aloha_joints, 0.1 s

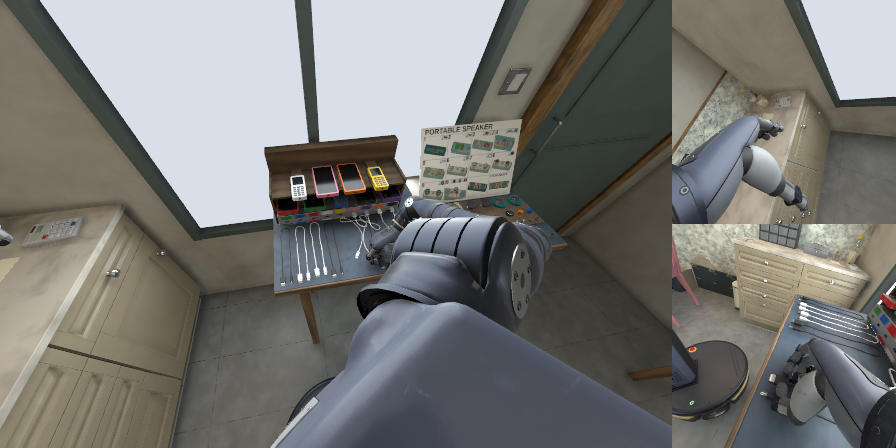R joints -37 52 20 77 109 -77 -78, 219 -474 2, -28 32 -91, 71 71 4, 7, tips 19 32 106, 18 64 108, 6 44 74, -10 40 66, -21 39 59. L joints 84 15 -50 88 45 -108 51, 607 61 454, 0 0 -100, -100 0 0, 96, tips 15 12 123, 21 -106 124, 4 -106 125, -13 -107 122, -28 -104 102. Torso joints 843. Base. Head -53 50. Camera 97 -60 691, 39 -51 -76, -79 -61 0
[1.466, 0.267, -0.880, 1.540, 0.794, -1.883, 0.883, 1.00, 0.015, 0.012, 0.123, 0.021, -0.106, 0.124, 0.004, -0.106, 0.125, -0.013, -0.107, 0.122, -0.028, -0.104, 0.102, -0.638, 0.912, 0.345, 1.352, 1.910, -1.345, -1.365, 0.07, 0.019, 0.032, 0.106, 0.018, 0.064, 0.108, 0.006, 0.044, 0.074, -0.010, 0.040, 0.066, -0.021, 0.039, 0.059, 0.843, 0.000, 0.000, 0.000, -0.917, 0.868]

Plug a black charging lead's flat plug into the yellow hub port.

[1.469, 0.264, -0.881, 1.536, 0.793, -1.883, 0.882, 1.00, 0.015, 0.012, 0.123, 0.021, -0.106, 0.124, 0.004, -0.106, 0.125, -0.013, -0.107, 0.122, -0.028, -0.104, 0.102, -0.630, 0.907, 0.337, 1.338, 1.912, -1.349, -1.377, 0.01, 0.018, 0.035, 0.107, 0.019, 0.058, 0.108, 0.006, 0.044, 0.074, -0.010, 0.040, 0.066, -0.021, 0.039, 0.059, 0.843, 0.000, 0.000, 0.000, -0.917, 0.868]
